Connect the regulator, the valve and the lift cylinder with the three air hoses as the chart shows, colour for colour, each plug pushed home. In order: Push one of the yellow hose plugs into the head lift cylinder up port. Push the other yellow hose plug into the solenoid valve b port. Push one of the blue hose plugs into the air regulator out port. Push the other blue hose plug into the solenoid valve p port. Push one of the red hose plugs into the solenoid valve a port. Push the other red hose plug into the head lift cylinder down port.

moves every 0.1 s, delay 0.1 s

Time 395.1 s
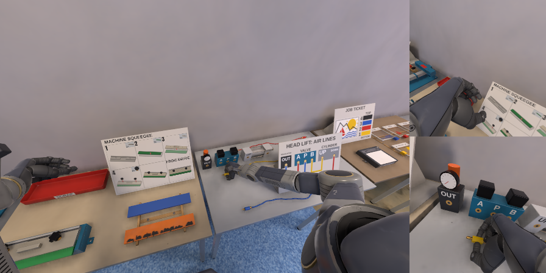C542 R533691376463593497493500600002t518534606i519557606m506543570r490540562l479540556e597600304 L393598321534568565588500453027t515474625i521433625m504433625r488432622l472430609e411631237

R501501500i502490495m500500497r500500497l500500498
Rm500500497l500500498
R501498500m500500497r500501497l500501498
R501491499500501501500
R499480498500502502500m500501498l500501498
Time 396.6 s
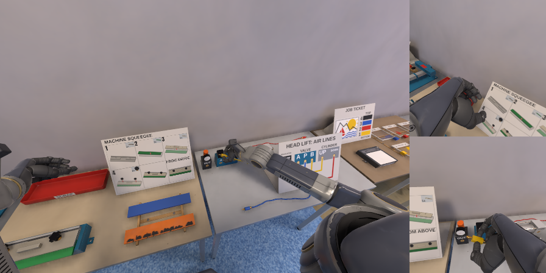C542 R523639369443582511519500598002t518534606i519557607m507545563r490543556l478542551e609600287 L393598321534568565588500453027t515474625i521433625m504433625r488432622l472430609e411631237

R490449490502509508500
R490449491502508508500
R490449491502508508500e495493516
R491449490503509507500e494488521
R491449490503509507500e492485526
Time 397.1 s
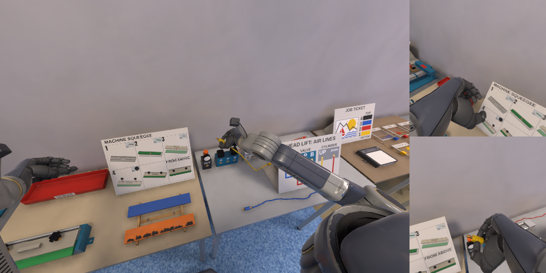C542 R517610364435572525536500593001t518535606i518557607m507545563r490543556l478542551e608600289 L393598321534568565588500453027t515474625i521433625m504433625r488432622l472430609e412631237

R490449491503508507500e490482530
R490449491503508507500e487477533
R491449490504509507500e484473534
R491450490504509507500e482469534
R493457492504508506500e481469530
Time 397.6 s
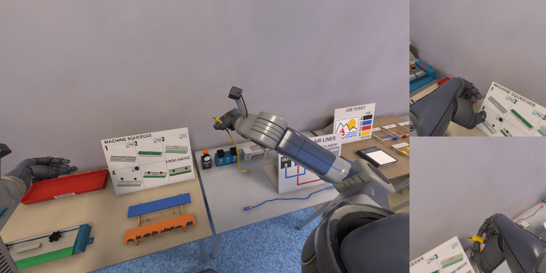C542 R511581360432561541551500586001t519535606i518557607m507545563r490543556l478542551e602590304 L393598321534568565588500453027t515474625i521433625m504433625r488432622l472430609e411631237

R499473496502508503500
R508494500500509501500t502521486
R518519505498509498500t501517490i504482489m500500499r500500499
R525537508497509495500t500512493i503486492m500501498r500501498l500501499e508510490
R528544509496509494500t500509495i502489494r500501499e510512487
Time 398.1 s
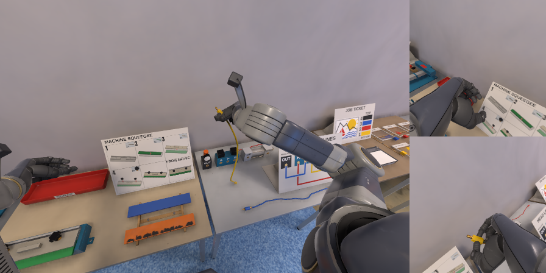C542 R515577361439560552564500576002t519535606i518558608m507545562r490543555l478542551e598582311 L393598321534568565588500453027t515474625i521433625m504433625r488432622l472430609e412631237

R528546510495509495500t500510494i503488493m499500500e509513486
R527547510494509495500t500509495m500499501r500500501l500499501e507514487
R527547510494509494500t500510494e505512489
R528547510494510494500t501511494e503511491
R528547510494510495500t503510494i493490494l501500500e502511491
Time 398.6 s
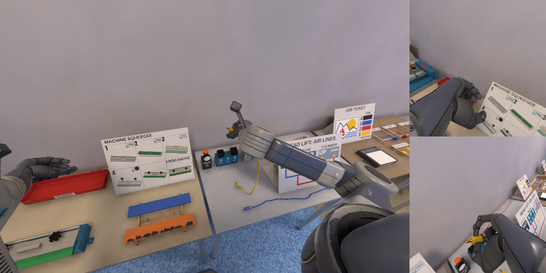C542 R530602367454571554577500564001t516535606i527556607m506545562r490544556l477542551e604591302 L393598321534568565588500453027t515474625i521433625m504433625r488432622l472430609e412631237

R528547510494509496500t504513493i494488492r500499500e501511491
R528547510494509496500t505515491i497484489m500500501e500510493
R527546510493509496500t504518489i504481487e498509496
R527546510493509496500t503520487i505480486e496509498
R527546510493509496500t503522486i505478484e495509499
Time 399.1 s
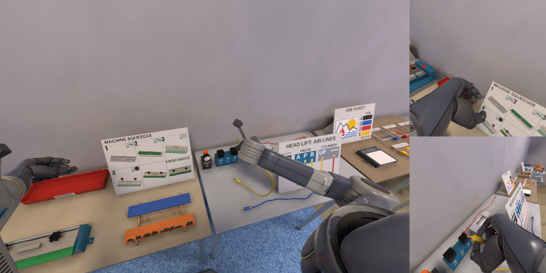C542 R544628373470580552587500550002t519535605i518558608m507545563r490543556l478542550e605598296 L393598321534568565588500453027t515474625i521433625m504433625r488432622l472430609e411631237

R528546509493509496500e494509501
R527546510493509497500e493509502
R527546510493510497500e491509504
R527546510493510497500e489509506
R527547510493509497500e488509507
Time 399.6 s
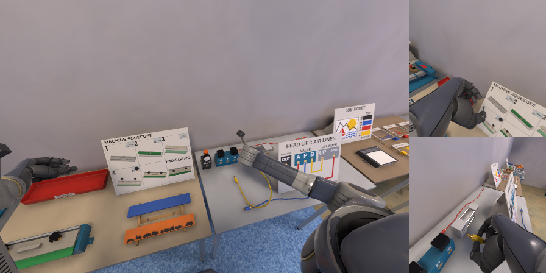C542 R559653378484588544594500534001t519535605i518557608m507545563r490543556l478542550e602603295 L393598321534568565588500453027t515474625i521433625m504433625r488432622l472430609e411631237

R527547510493509498500e486509508
R525545511493508498500e484508510
R521544511494507498500e482507513
R515539510496506499500e481506513
R508528508
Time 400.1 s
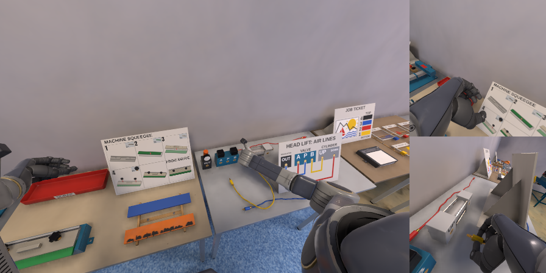C542 R571676383493593535598500521001t519535605i518557608m507545563r490543556l478542550e594608299 L393597321534568565588500453027t515474625i521433625m504433625r488432622l472430609e411631237

R503517505
R501508502
Rt501519489i505480486m500500499
Rt500514493i504484490m500501498r499501499
Rt499510495i502488493l500501499
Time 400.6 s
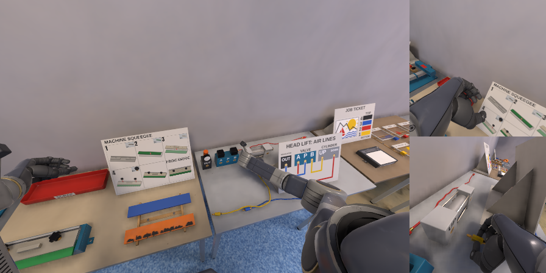C542 R573684386494594534598500518002t519535605i518557608m507545562r490543556l478542550e589611301 L393598321534568565588500453027t515474625i521433625m504433625r488432622l472430609e412631237

Rt499509496i502489494
Rm500499501
Rl500499501
R501501501499500500500
R500501504498501500500
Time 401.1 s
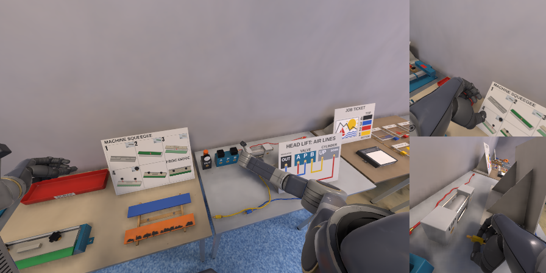C542 R573684386494594534598500518002t518534606i518558608m507545562r489544555l477542550e589611301 L393598321534568565588500453027t515474625i521433625m504433625r488432622l472430609e412631237

R499501508497501499500
R498501513496500499500
R497501514496500499500
R498501511496500500500
R499500508497500500500
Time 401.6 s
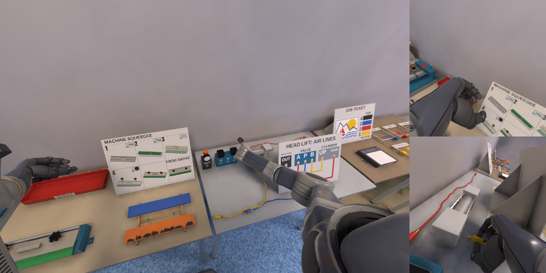C542 R572684392495596528598500518002t518534606i518558608m507545562r489544555l477542550e583609307 L393598321534568565588500453027t515474625i521433625m504433625r488432622l472430609e412631237

hold
hold
hold
hold
hold
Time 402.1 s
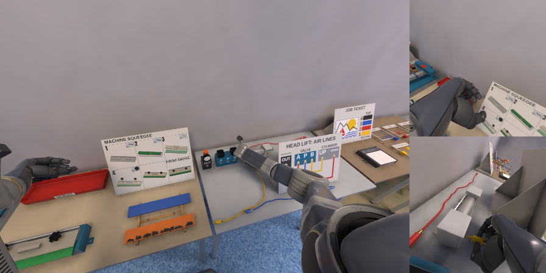C542 R571684393496596526598500518002t518534606i518558608m507545562r489544555l477542550e580608310 L393598321534568565588500453027t515474625i521433625m504433625r488432622l472430609e412631237

hold
R501501502
R501501504
R501501504
R501501503
R500501502
R500501502
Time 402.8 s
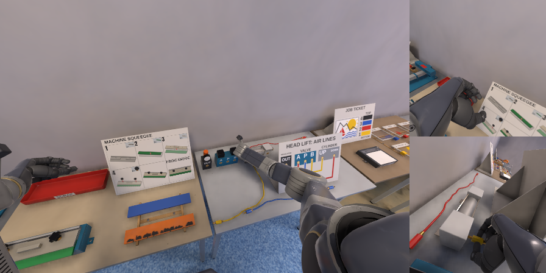C542 R571684395496596526598500518002t518534606i518558608m507545562r489544555l477542550e579608311 L393598321534568565588500453027t515474625i521433625m504433625r488432622l472430609e412631237

R501501502
R500500503
R499500503
R499501503t502511494i503488492r500499501l501500500
R499501503t502513493i503485491
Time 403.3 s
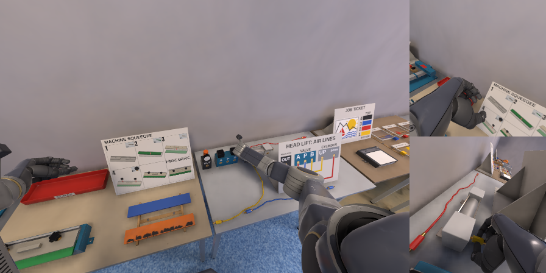C542 R571684396496597526598500517002t517534606i518558608m507545562r489544555l477542550e577607312 L393598321534568565588500453027t515474625i521433625m504433625r488432622l472430609e412631237

R498501503t503516491i504483489
Rt503518490i504482487
Rt504520488i505480485
Rt504522487i505478484
hold
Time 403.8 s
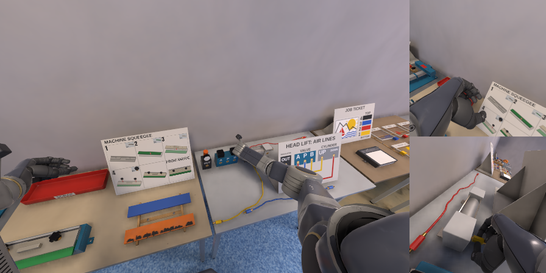C542 R571685396496597526599500517002t517535605i518557607m507545562r489543556l478542551e576607312 L393598321534568565588500453027t515474625i521433625m504433625r488432622l472430609e411631237

R499500503
R498500506
R497500509
R497500508500501500500
R496499508
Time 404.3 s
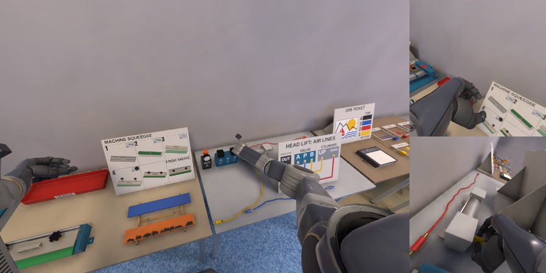C542 R571685398496597526599500517001t516535605i519557607m507545562r489543556l478542551e575607313 L393598322534568565588500453027t515474625i521433625m504433625r488432622l472430609e411631237

R496499509501502500500
R496499509501503501500
R496498509500503501500
R495498508500503500500
R495498507501503500500
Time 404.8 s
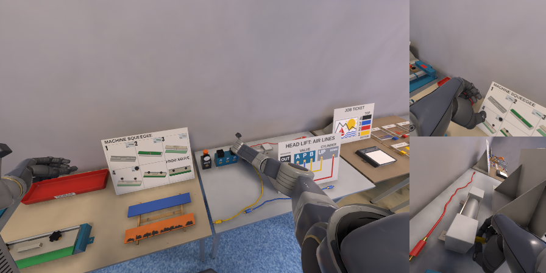C541 R570684399497597526600500510001t514535605i518558607m507545562r489543556l478542551e571607316 L393597322534568565588500453027t515474625i521433625m504433625r488432622l472430609e411631238

R495498507501502500500
R496499508500498500500
R497500508500495500500
R497500508501495500500
R497500508501496501500
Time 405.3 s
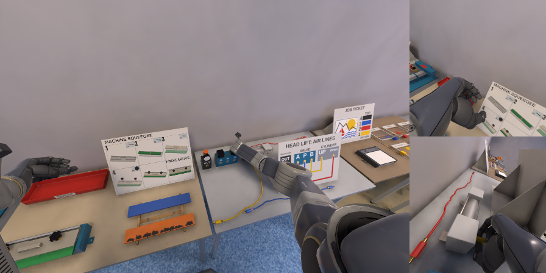C541 R570684399498597526600499509001t514535605i518558607m507545562r489543556l478542551e570606316 L393597322534568565588500453027t515474625i521433625m504433625r488432622l472430609e411631238

R496500508500498501500
R496499508500500500500
hold
hold
hold
R495499508500501501500
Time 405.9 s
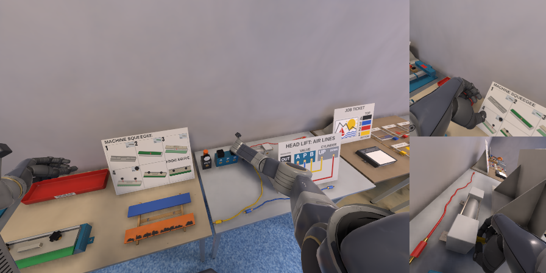C541 R570684399498597526600499509001t513536605i518558607m507545562r489543556l478542551e570606316 L393598322534568565588500453027t515474625i521433625m504433625r488432622l472430609e411631238

R495498508500503501500
R494498508501503500500
R494498508501503500500
R495499509500499500500
R496500509500494500500
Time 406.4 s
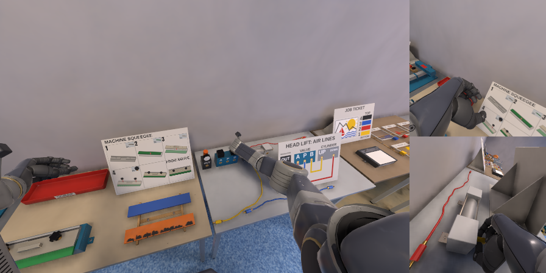C541 R570684399500597526600500503001t513536605i518558607m507545562r489543556l478542551e567606317 L393597322534568565588500453027t515474625i521433625m504433625r488432622l472430609e411631238

R497500508500493500500
R497500507501495501500
R497500508501498500500
R496499508500500500500
hold
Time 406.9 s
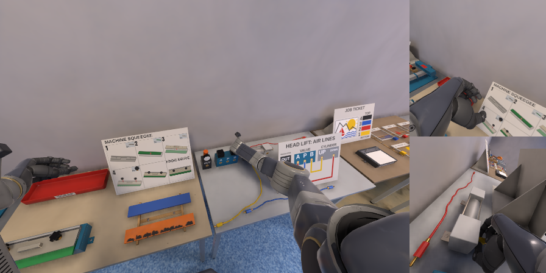C541 R570685400498597526600500508001t514535605i518558607m507545562r489543556l478542551e568606317 L393597322534568565588500453027t515474625i521433625m504433625r488432622l472430609e411631238

hold
hold
R500501501500499500500
R499499501501499500500
R498499500
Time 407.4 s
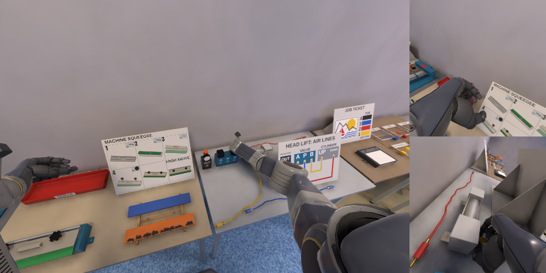C541 R570685399498597526600500507001t515535605i519558607m507545562r489543556l478542551e568606317 L393598322534568565588500453027t515474625i521433625m504433625r488432622l472430609e411631237

R499499497
hold
Rt504521486
hold
hold
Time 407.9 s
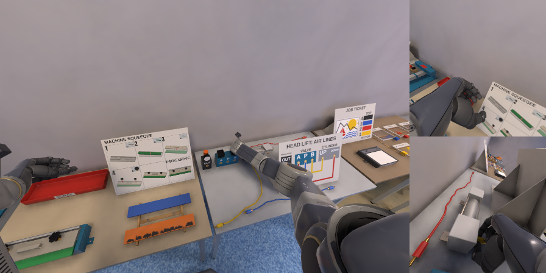C542 R570684398498596526600500508001t516535605i519558608m507545562r489543556l478542551e571607314 L393598321534568565588500453027t515474625i521433625m504433625r488432622l472430609e411631236

R501500499
hold
hold
hold
R501501499
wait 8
Rt502513493i503486492
R500500498t500501500i500498500
Rt500499500i500501500
Rt500497500i500502499
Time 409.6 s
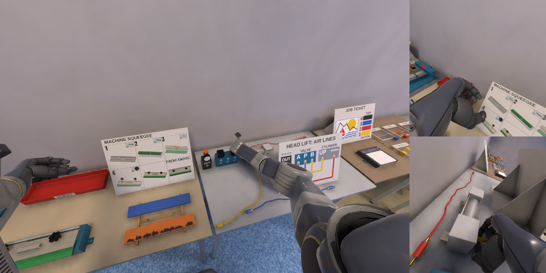C542 R570684398498596526600500508001t516535606i518558608m507545562r489543556l478542551e571607315 L393598321534568565588500453027t515474625i521433625m504433625r488432622l472430609e412631236

Rt500496500i500502499
Rt500493499i500506499m500499502r500499502l500499501
Rt501496500i500507499m500499507r500498504l500499503
Ri499505499m500498507r500499503l501498506
Ri499501500m500499507r500499506l501499504
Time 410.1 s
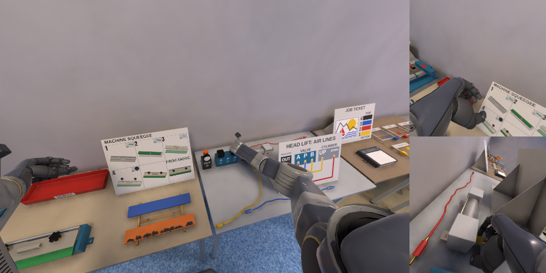C542 R570684398498596526600500508012t516528606i518566608m507544565r490542558l477541552e571607315 L393598321534568565588500453027t515474625i521433625m504433625r488432622l472430609e412631237

Rm500500505
Rm500501504r500499505l500500502
Rr500500502
Rr500500502
Rl501500502
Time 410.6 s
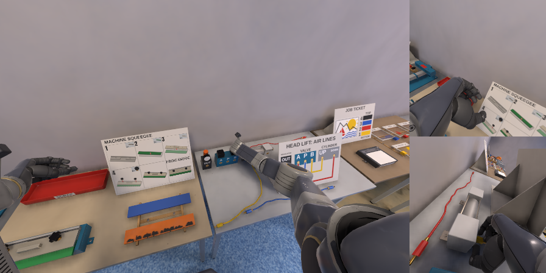C542 R570684398498596526600500508012t517528606i517567608m507544574r490540565l478540558e571607315 L393598321534568565588500453027t515474625i521433625m504433625r488432622l472430609e412631237

Rm500500501
hold
R501498499l500499501
R501494498
R501488496
R501480494l501500500
R502475494
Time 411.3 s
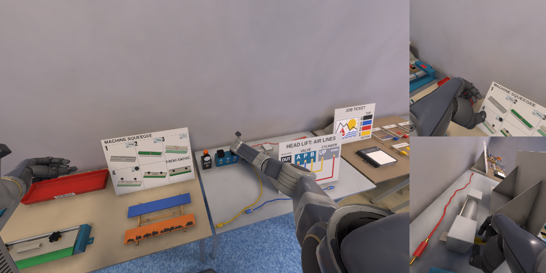C542 R569681397498596527600500508012t517528606i517567608m507544574r490540566l478539560e574606314 L393598321534568565588500453027t515474625i521433625m504433625r488432622l472430609e412631237

R502476495
R502483496
R502492498
R501499499
hold
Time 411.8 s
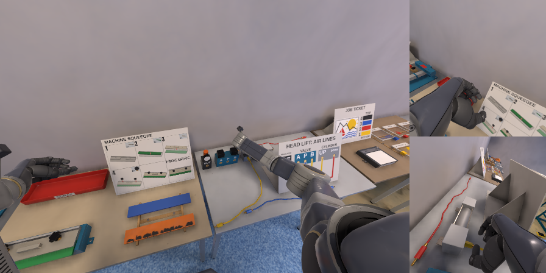C542 R570670395498596527600499508012t517528606i517567608m507544574r490540566l479539560e580605312 L393598321534568565588500453027t515474625i521433625m504433625r488432622l472430609e412631237

hold
hold
R500494497501497501500t500498500i500501500e509495498
R498485494503494501500
R497472489506491501500
R494463485508487501500
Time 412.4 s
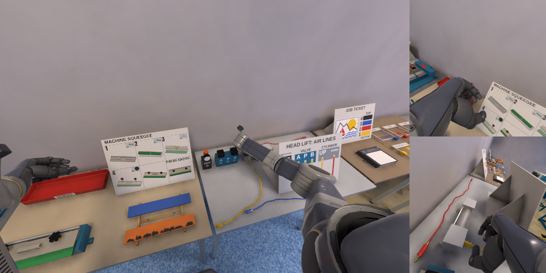C542 R569667394496596528599500512014t517526606i517567608m507544574r490540566l479539560e584604310 L393598321534568565588500453027t515474625i521433625m504433625r488432622l472430609e412631236

R493458481508485502500e535492477
R492457479508484503500e533489476
R491457478509483504500e530490474
R490457478509483504500e527490473
R490457478509484505500e524490474
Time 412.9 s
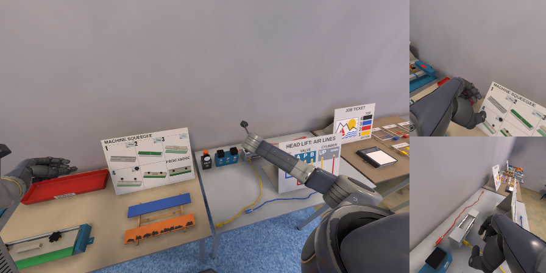C542 R564644385483590540592500539015t517526606i517568608m507544574r490540566l479539560e602601297 L393598321534568565588500453027t515474625i521433625m504433625r488432622l472430609e412631237

R490457479508484506500e522489474
R491457479507483506500e520489473
R491457478507483506500e518487473
R491458478507484507500e516487473
R491459480507484507500e514488474
